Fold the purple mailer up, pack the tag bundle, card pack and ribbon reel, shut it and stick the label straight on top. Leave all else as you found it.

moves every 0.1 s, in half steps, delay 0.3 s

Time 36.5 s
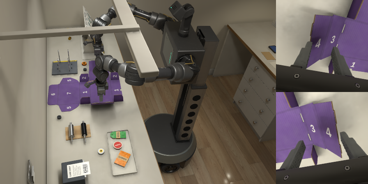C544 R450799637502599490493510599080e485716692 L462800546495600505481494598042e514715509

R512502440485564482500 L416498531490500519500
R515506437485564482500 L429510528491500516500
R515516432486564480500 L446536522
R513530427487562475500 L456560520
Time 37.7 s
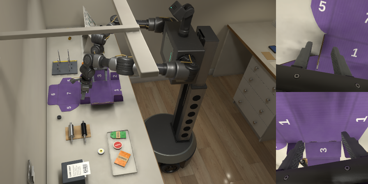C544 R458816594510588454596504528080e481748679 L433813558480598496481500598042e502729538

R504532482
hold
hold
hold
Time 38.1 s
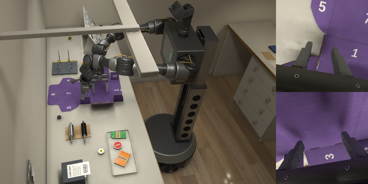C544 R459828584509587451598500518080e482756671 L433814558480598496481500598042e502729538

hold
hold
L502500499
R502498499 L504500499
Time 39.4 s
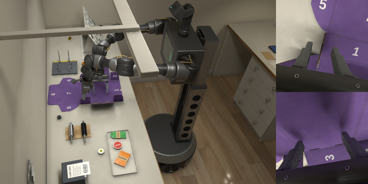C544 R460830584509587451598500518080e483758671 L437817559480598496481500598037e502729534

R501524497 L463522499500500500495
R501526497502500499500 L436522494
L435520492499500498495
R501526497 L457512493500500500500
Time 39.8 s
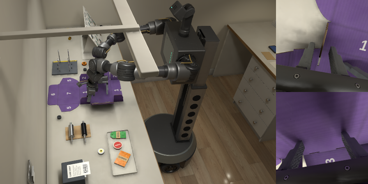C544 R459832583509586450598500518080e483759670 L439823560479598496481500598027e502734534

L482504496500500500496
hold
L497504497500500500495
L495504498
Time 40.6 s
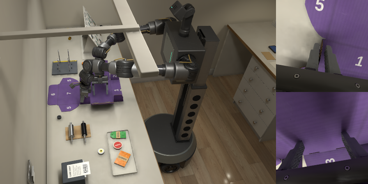C544 R459832583509586451598500518080e483759670 L430825559479598496481500598007e500739544

L497502497501500502500
L501496497498500511500
L506490500495500521497
L511486500493500528500
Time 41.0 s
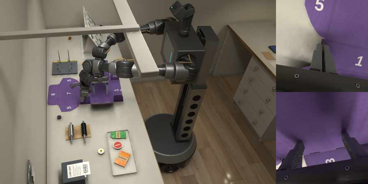C544 R459832583509586451598500518080e483759670 L430825559479598496481500598003e500739543

L513484501494500530500e516472439
L515486501496500529505e512476453
L516486503495500527500
L518488504496500525500
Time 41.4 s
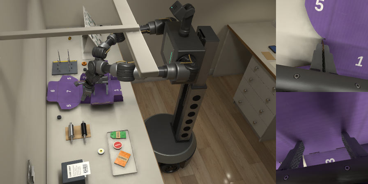C544 R459832583509586451598500518080e483759670 L432822560460591492481501598002e503734530

L523488504498500522500
L528490507499500515500
R501526497 L533492507499500509500
L538494510498500507500
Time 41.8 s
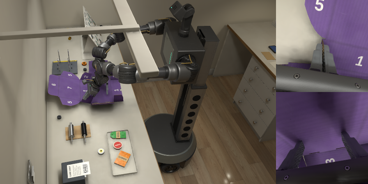C544 R460832583509586451598500519080e483759670 L436820560442581489481500598003e505732523

L543498512498500507500
L543504512499500509500
L543510512500502506500
L543516512501502502500
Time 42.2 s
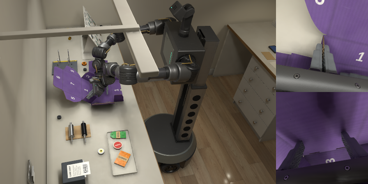C544 R460832583510586451598500519079e483759670 L442818561434574486480500598003e505731522

L543524512
L541530513
L534534511
L507516506
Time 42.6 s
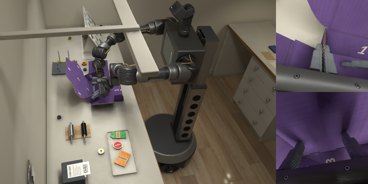C544 R460832583510586451598500520079e483759669 L450819562430570485480500598003e505733523

L477494500e504480494
L450480493503502490500e506474487
L439478491502502495533e505480490
L450486493500502496500
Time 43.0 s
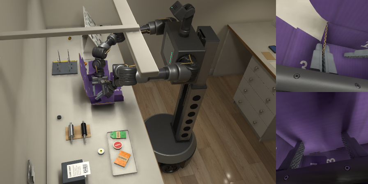C544 R460832583510586451598500519079e483759669 L453821563432572486480500598003e505733523

L466494494501500497500
L483502495
L499504498502500499500
L541504506502502493500
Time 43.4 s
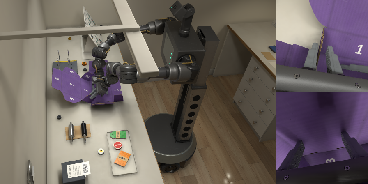C544 R460832583509586450598500519080e483759669 L444818562436576487481501598033e505730522

L581504513503500484500
L605502519504500482500
L608506520505500479504e501478508
L608510520505500479500
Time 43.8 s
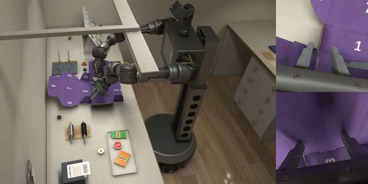C544 R460832583509586450598500519080e483759670 L452818563439579488481500598036e506729521

L607516518503500480500
L600522516502500482500e493494526
L591526515501498485495e490482547
L581528513500498489500e488486554
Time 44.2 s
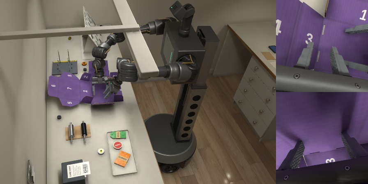C544 R460832583509586450598500519080e483759669 L474819568450586491481499598040e506726523

L571528512e487502552
L543520507e490510531
L517512500501500497500e497504510
hold
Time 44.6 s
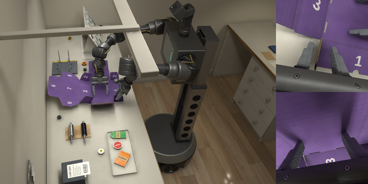C544 R460832583509586450598500519080e483759669 L492824571456589491481500598035e503724532

hold
hold
L496502500
hold
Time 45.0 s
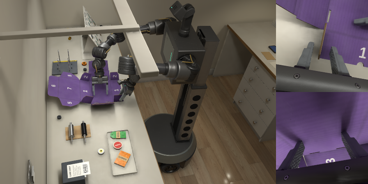C544 R460832583509586450598500519080e483759669 L494825571457590492481500598035e503725534

hold
hold
hold
L493504498
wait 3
L496502501500500500495
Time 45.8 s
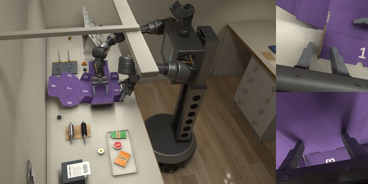C544 R460832583509586450598500519080e483759669 L494825571457590492481500598035e503725534

L497502503500498500500
hold
L496504501499500498495
hold
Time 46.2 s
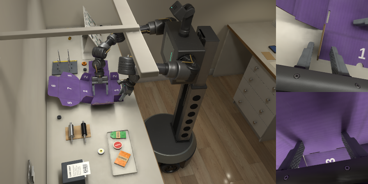C544 R460832583509586450598500519080e483759669 L494825571457590491480500598031e503725534

L497502499500500500495
hold
L497502497500500500495
hold
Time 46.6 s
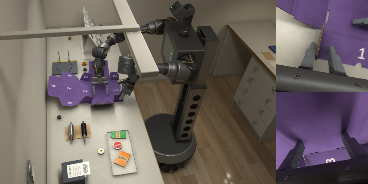C544 R460832583509586450598500519080e483759669 L494825572457590491480500598021e503725535

L497504499502500499495
L497502499
L497502499500500500497
hold
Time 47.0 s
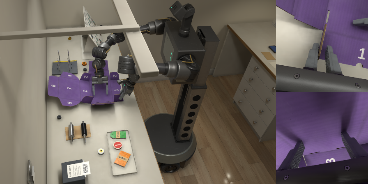C544 R460832583509586450598500519080e483759669 L494825572457590491480500598011e503725535

L496502500499500498497
hold
hold
L489496500503500490500
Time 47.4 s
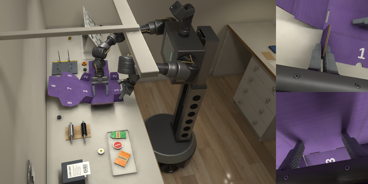C544 R460832583509586450598500519080e483759669 L494825571457590491480501598003e503725535

L485490499506500481500
L480486497509498478505
L478486498508498480500
L473484497506498481500
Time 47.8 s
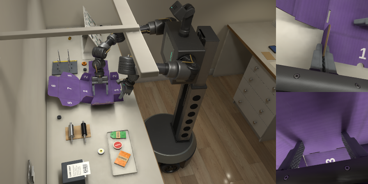C544 R460832583509586450598500519080e483759669 L493824571464593491481502598002e504724530

L471484498506500481500
L470486498506500483500
L467486497505498485500
L463486497504498494500
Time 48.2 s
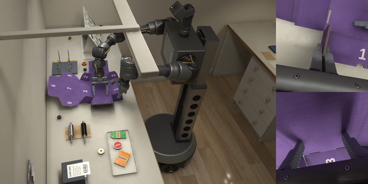C544 R459832583509586450598500518080e483759670 L490822570481598495481501598003e507722522

L457488494
L451492495
L446496492501496504500
L444502493
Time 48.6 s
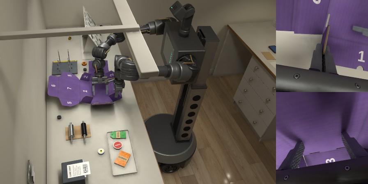C544 R459832583509586450598500518079e483759669 L486820569490599497482501598003e507722520

L444508493
L446516492
L449522493
L453528494e492516514
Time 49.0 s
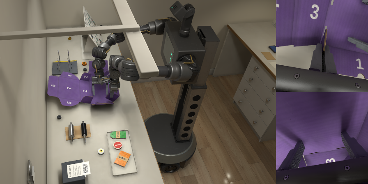C544 R459832583509586451598500518079e483759669 L478820568491600498481500598003e507723521

L457532494e492514518
L469524497e493516511
Le497512503
hold
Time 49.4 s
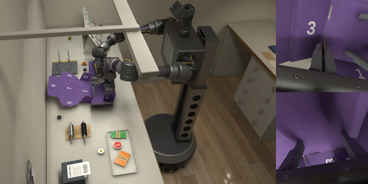C544 R459832583509586451598500518079e483759669 L470824566490599498481500598003e506725523

hold
hold
R502508499
R500484504502498499500
R496448523 L492506501
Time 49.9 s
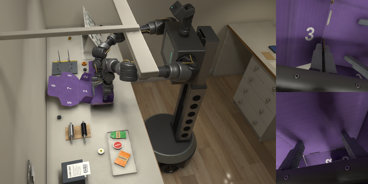C544 R459832583509586450598500518079e483759669 L469825566489599498481500598003e506726523

R489414545
R485402559503500501500
R479408563507500502516
R460428566518500502500
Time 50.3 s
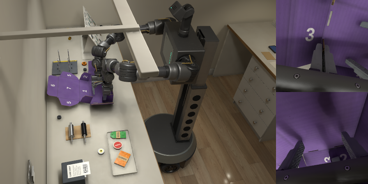C544 R459825586509587451598500519080e482753675 L468825566489599498480500598003e505726523

R444454568527498505500e501416478
R436478564536498506500e505414445
R431490562541500506500e512424417
R432498557541500506500e519440397
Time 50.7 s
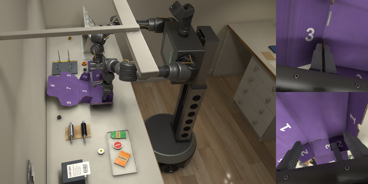C544 R453808599508590458598500518096e481739678 L468825566488599498480500598002e505726523

R432504557540500509500e526464386
R438522551535500508500e524504393
R453542539528500507500e522540404
R472562523518500504500
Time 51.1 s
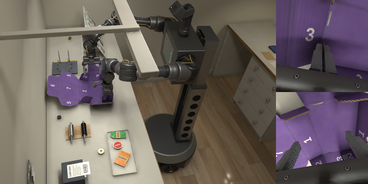C544 R439806612504599484598499519096e484726659 L468825566488599498480500598002e505726523

R491564510
R512538504
R525502505501500502494
R534480506
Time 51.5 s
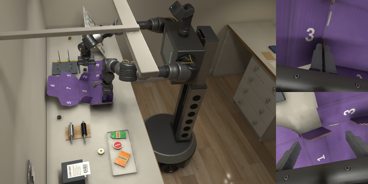C544 R431815619501600500598499519096e487735646 L468825566488599498480500598002e505726524

R541480508500500500486
R541488508
R541496508499500498494
R545506507499500498500e493490545
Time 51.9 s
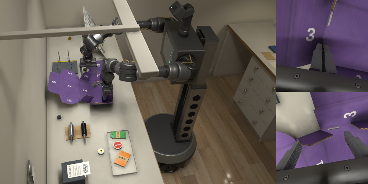C544 R437815620500600501598500519084e484730658 L468825566488599498480500598003e505726523

R548516508499500498493e495492538
R543526506e495506527
R534532505
R526536501
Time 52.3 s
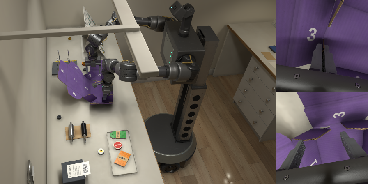C544 R445813621498600500598502519070e483726668 L468825566488599498480500598002e505726523

R522538501
R512536498
R502532499
hold
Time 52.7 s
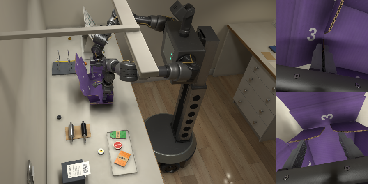C544 R452815622497600500598503518069e482727672 L468825566487599498480500598002e505726523

hold
R503530501 L496506500499500498524
hold
hold
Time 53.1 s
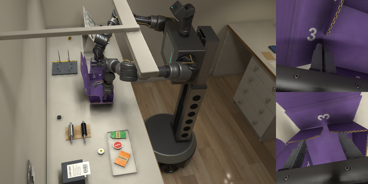C544 R452815622496600500598503518068e482727672 L468825566487599498480500598002e505726523

L497494499
L500460500
L502424495501500502474
L495410476502502510500
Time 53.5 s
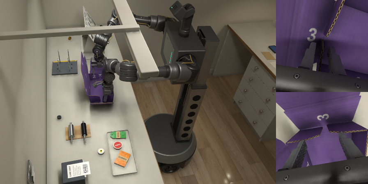C544 R453815622498600500598502519068e482727671 L468825566488599497480500598026e505726524

L485420452504502518500
L472436429505502526500e550458417
L464448413507500531500e559472406
L462458408506500534500
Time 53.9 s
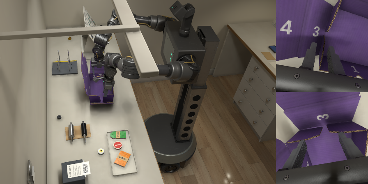C544 R453815622498600500598502519068e482727671 L468809562481598499481498598009e511716516

L465466406507502531500
L473488405510502526500
L485514407511500519500
L493546430510500511500
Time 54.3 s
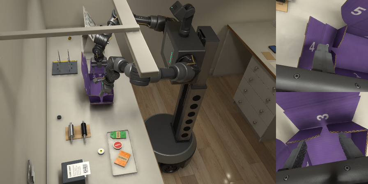C544 R453815622498600500598502519068e482727671 L462799544459591504483489598000e523713496

L497568458508500504500e526550461
L495580493504500500500e497546491
L492572514
L494546517
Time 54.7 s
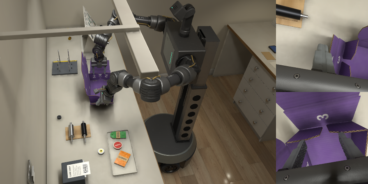C544 R453815621498600501598502519068e482727671 L461806529451586510485480597000e534722481

hold
hold
hold
hold
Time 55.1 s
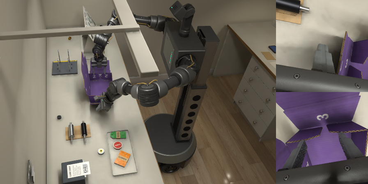C544 R453815621498600500598502519068e482727671 L460815531450586511485479597000e531728482

hold
L494504500
hold
L494504502
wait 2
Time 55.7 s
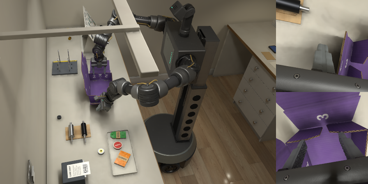C544 R453815621498600501598502519068e482727671 L460815531450586511485479597000e531728482

hold
R501534502 L490490525500500500514
R501536502 L486474550500500500532
L487464556
R501536502 L488462547499500498539
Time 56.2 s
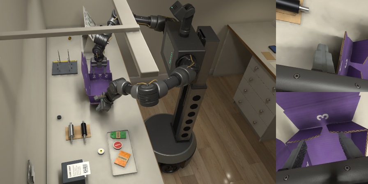C544 R453815621498600501598502519068e482727671 L460815532450586511485479597000e530727483

L489468538
L487474541500500500528
L486484543
L486490548500500500514e475484537
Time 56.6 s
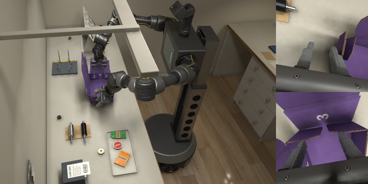C544 R453815621498600500598502519068e482727671 L459807542450586511485479597049e525722490

L487500552e472488540
L486508554e469496543
L487520552e470506541
L487528545
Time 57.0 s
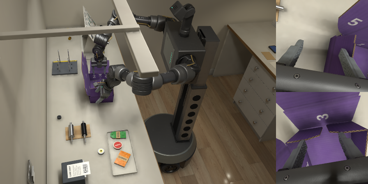C544 R453815621498600501598502519068e482727671 L457804551450586511485479597080e520719497

L489538538
L490544531501502497492
L492546524
L492542520499500498478
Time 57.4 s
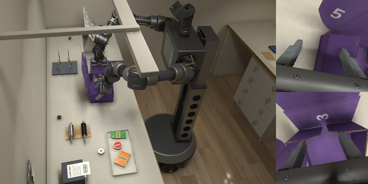C544 R453815621498600501598502519068e482727671 L456807561450586511485479597080e515721505

L491530527495500498500
L490516531490500497490
L491510527489500498500
L492512514489500498496
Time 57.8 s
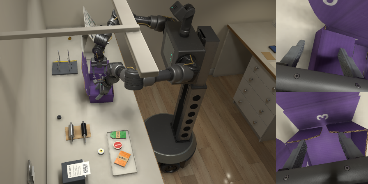C544 R453815621498600501598501519068e482727671 L455814566450586511485479597059e511726510

L493518505490500497500
L494522500490500497496
L496528500490500497500
L496530500490500497494
